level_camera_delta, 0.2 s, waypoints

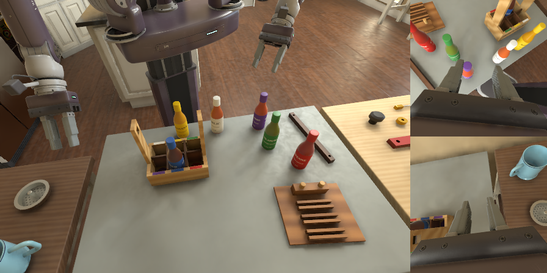R -377 367 318, 12 74 -66, -98 0 -18, 32. L 175 361 614, -38 74 -56, -83 0 56, 56. Base. Camera 614, -5 75 66, 100 7 0

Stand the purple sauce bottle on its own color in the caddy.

R501500500500500500500 L522530503501498499500 B499500500
